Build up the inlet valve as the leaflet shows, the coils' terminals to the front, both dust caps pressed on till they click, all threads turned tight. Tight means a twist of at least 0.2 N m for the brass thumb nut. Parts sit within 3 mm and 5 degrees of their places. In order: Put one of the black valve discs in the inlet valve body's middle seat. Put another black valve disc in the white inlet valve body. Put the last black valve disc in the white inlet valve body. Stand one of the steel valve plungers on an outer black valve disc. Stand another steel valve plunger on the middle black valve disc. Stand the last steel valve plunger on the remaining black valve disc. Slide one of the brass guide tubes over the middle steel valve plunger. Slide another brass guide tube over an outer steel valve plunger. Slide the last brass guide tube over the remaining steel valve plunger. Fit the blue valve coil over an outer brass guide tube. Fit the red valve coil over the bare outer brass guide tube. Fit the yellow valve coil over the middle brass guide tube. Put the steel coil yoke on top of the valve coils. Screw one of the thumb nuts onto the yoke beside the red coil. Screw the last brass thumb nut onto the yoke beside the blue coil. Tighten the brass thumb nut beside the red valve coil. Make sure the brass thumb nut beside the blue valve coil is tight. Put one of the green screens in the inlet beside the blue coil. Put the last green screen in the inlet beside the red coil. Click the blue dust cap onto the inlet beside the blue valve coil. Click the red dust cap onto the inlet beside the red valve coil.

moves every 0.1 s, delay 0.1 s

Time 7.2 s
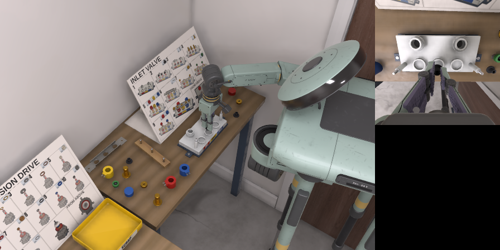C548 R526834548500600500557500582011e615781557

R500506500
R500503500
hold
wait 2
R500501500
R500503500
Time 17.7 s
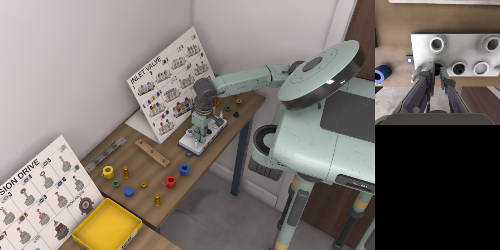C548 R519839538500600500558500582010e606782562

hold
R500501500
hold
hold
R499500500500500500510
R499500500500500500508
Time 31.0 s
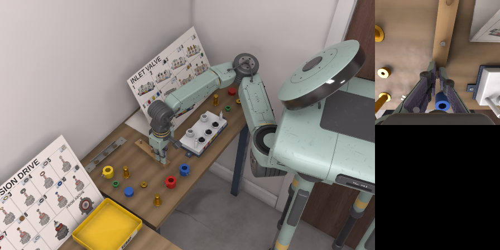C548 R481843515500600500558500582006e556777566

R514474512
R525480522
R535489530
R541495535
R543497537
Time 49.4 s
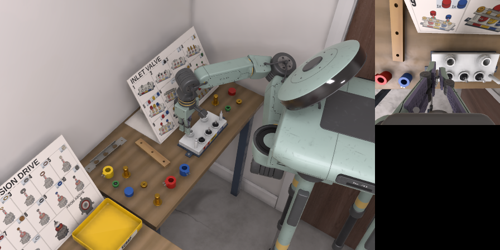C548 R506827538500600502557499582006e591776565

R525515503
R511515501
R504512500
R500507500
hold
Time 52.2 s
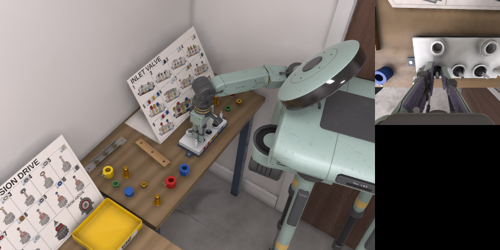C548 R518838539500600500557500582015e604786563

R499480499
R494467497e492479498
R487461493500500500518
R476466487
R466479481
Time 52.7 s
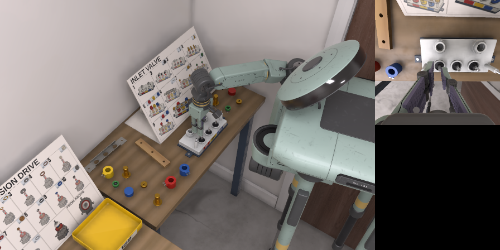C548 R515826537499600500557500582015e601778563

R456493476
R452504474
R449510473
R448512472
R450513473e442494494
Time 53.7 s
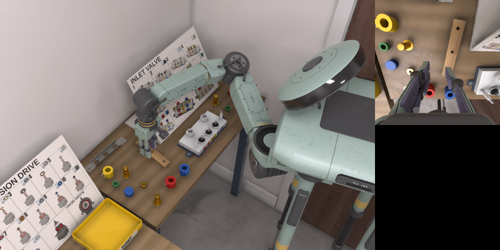C548 R467829511501600500557500582033e542773561

R458511477
R468509484
R481505491
R491503496
hold
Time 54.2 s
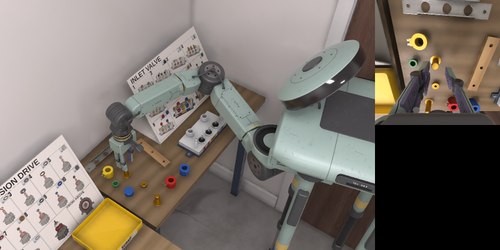C548 R448834501501600500557500582033e523776552

hold
R500500500
hold
R500501500
R500507500
R500515500
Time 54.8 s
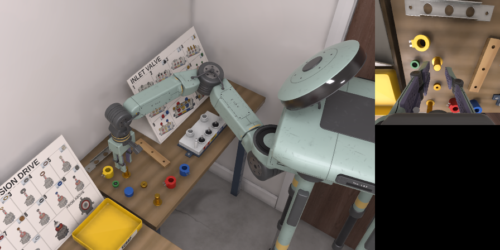C548 R447834501500600500557500582033e522776551

R499520500
R499520500
R500513500
R501507500
hold
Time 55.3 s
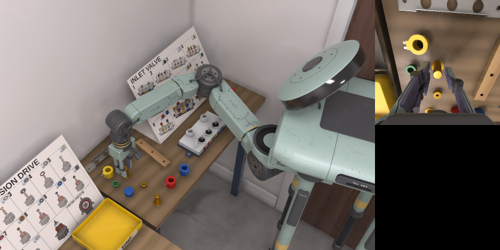C548 R447842501500600500557500582033e522780552

R500500500
R500500500500500500475
hold
hold
hold
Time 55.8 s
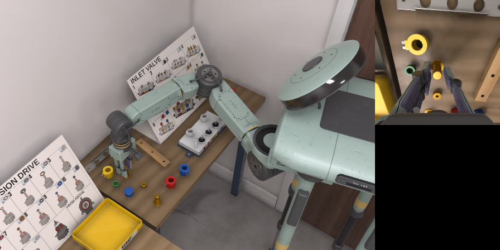C548 R447843501500600500557500582024e522781552

hold
hold
hold
hold
hold
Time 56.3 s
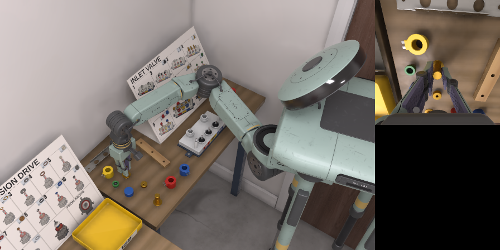C548 R447843501500600500557500582017e522781552

hold
R502494501
R505488504
R515486510
R527489516
R538490522
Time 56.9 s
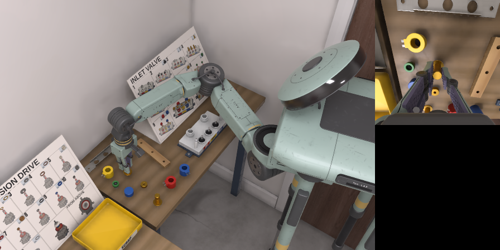C548 R450839502500600500557500582017e525779554

R544489527
R547488529
R548488529
R548488529
R548488529
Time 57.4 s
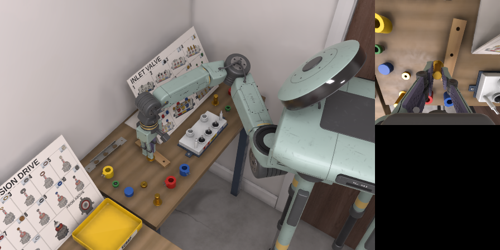C548 R472833516499600500557501582017e550776564

R549488530
R548488529
R549488529
R549488529
R548489529
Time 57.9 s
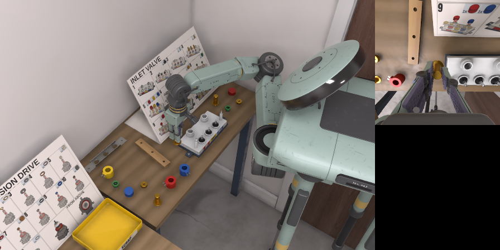C548 R497827531499600500557501582017e580777567

R547489529e556503487
R545489528e555490479
R540491524e548490478
R530500518
R518509511
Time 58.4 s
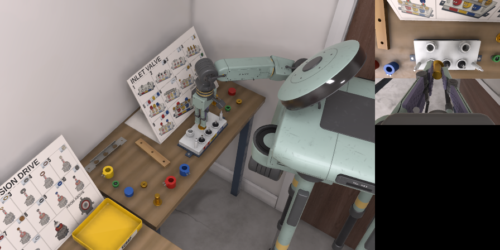C548 R521822545499600500558501582017e609777559

R509512506
R503509502
R500506501
R500504500
hold
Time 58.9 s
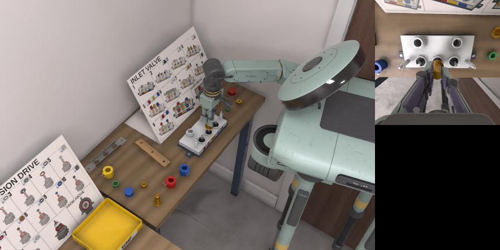C548 R526826548500600500557500582017e614781558

R500500500
hold
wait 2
R500501500
R500502500
R500504500
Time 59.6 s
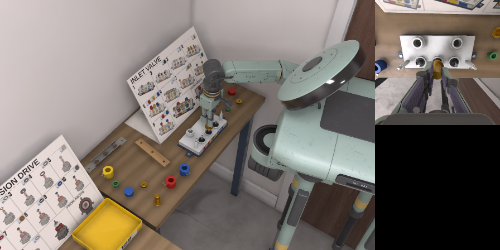C548 R526827548500600500557500582017e615781558

R500505500
R500505500
R500505500
R500505500
R500506500
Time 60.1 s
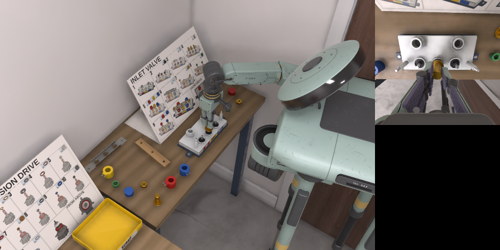C548 R526829548500600500557500582017e615783558

R500506500
R500505500
R500505500
R500505500
R500506500
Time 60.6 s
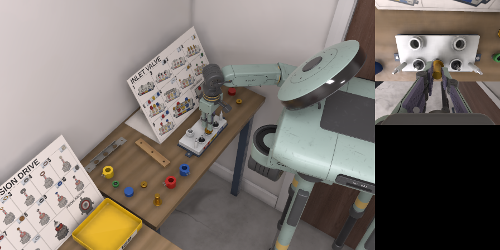C548 R526832548500600500558500582017e615784558

R500505500
R500503500
hold
hold
R500500500500500500510
R500500500500500500508
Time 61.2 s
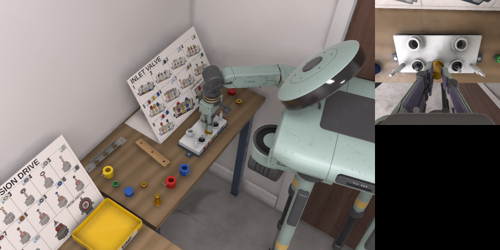C548 R526834548500600500557500582017e615785558

hold
hold
hold
hold
R500492500
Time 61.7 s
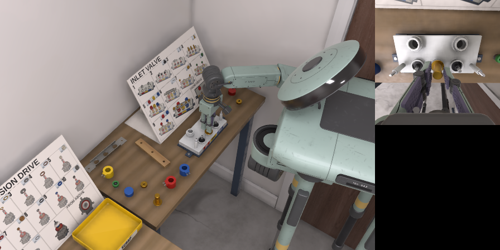C548 R526834548500600500557500582025e615785558

R500484501
R501478506
R503479513500501499508
R505487525500503500500
R506498535500504500500e506501497
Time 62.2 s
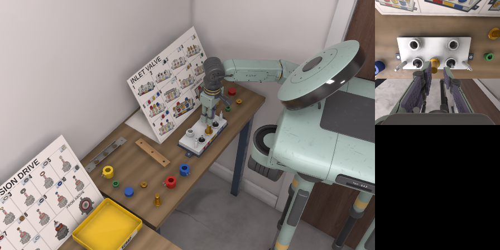C548 R527825552500600500558500581028e615782558

R508507544500504500500e508505497
R509510549500505500500
R510512551500505500500
R509511551501505500500
R509512550501505500500
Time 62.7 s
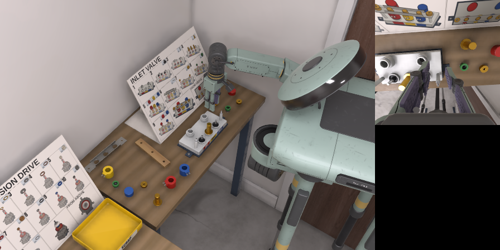C548 R531829576500600499565501576033e618785557

R509511548501505500500
R508509541501505499500
R505507531
R502504518502502500500
R501502508
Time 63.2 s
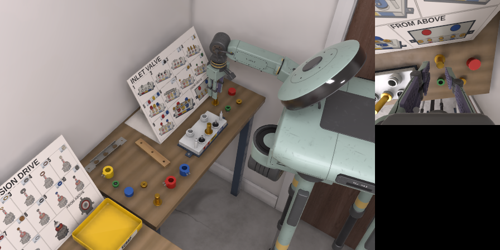C548 R535834596500600499570501571033e615789559

hold
R500500501
hold
hold
R500507500
R500515500
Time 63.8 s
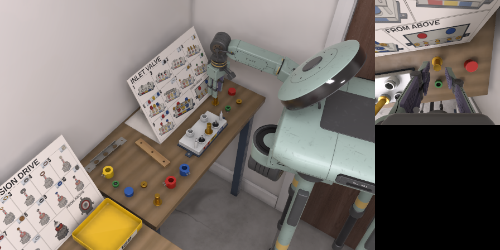C548 R535834597500600500571500571033e615789559

R500520500
R500520500
R500513500
R500507500
hold
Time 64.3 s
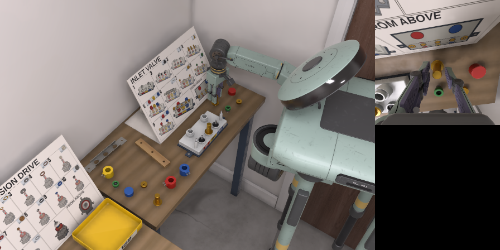C548 R535843597500600500571500571033e616793559

hold
R500500500500500500475
hold
hold
hold
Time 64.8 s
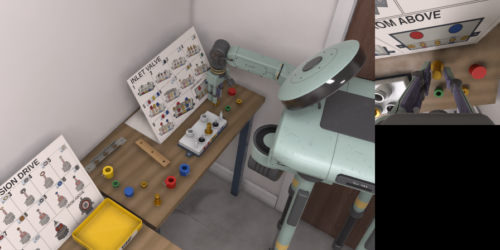C548 R535843597500600500571500571025e616793559

hold
hold
hold
hold
hold
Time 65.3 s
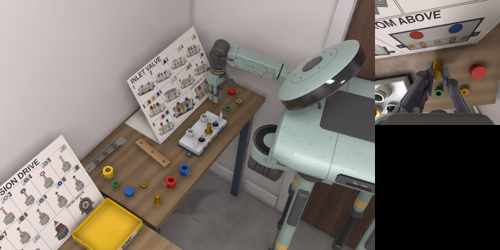C548 R535843597500600500571500571017e616793559

hold
R500492500
R500483499
R499472495500499500500
R499465489499498500500
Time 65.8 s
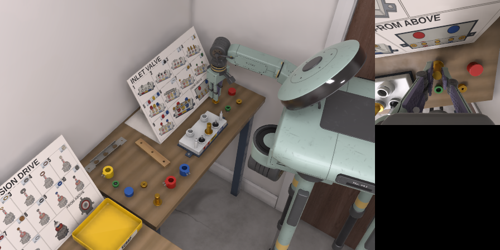C548 R535839597500600500571500571017e616792559

R499463479499497500500
R499467469500496500500e505473491
R498475459500495500500e509470487
R498483454499494500500e510477487
R498487451499494500500
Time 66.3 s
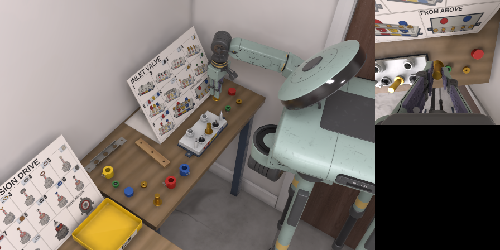C548 R534822582500600501566500575017e618780555

R498489452499494500500
R498494458499495500500
R498501466499496500500
R499511476499497500500
R499518485499498500500
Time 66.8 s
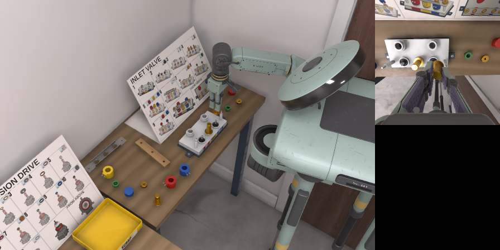C548 R533820561500600501558500581017e621776552

R500517493
R500511498
R500506500
R500503500
R500502500
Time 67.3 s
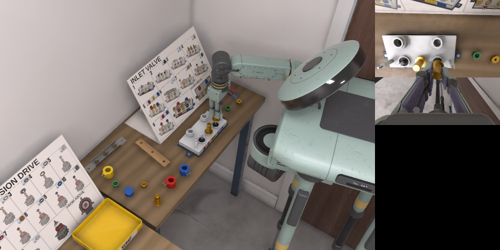C548 R533826558500600500557500582017e622779552

hold
R500500500
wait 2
R500501500e500497499
R499503500
R500504500
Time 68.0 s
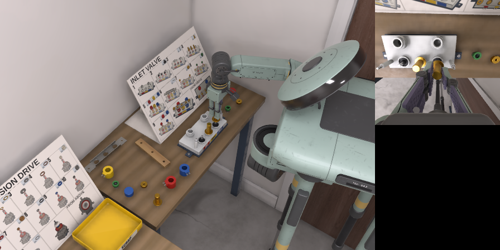C548 R533827558500600500557500582017e622779552

R500505500
R500505500
R499505499
R499506499
R500506500
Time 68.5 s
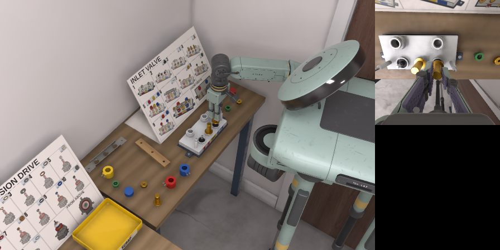C548 R533829558500600500557500582017e622780552

R501505501
R501505500
R500505500
R500505500
R500505500
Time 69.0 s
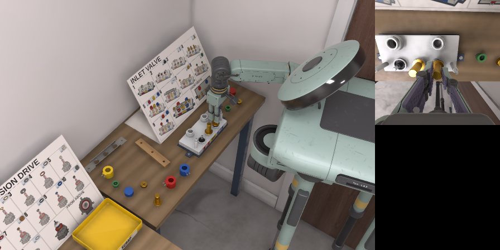C548 R533832558500600500557500582017e623781553

R500505500
R500504500
hold
hold
R500500500500500500510
R500500500500500500508
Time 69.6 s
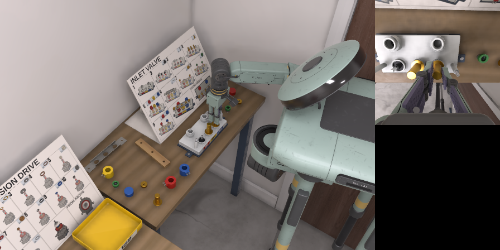C548 R533834558500600500557500582017e623782553

hold
hold
hold
hold
R500491500
R499481499
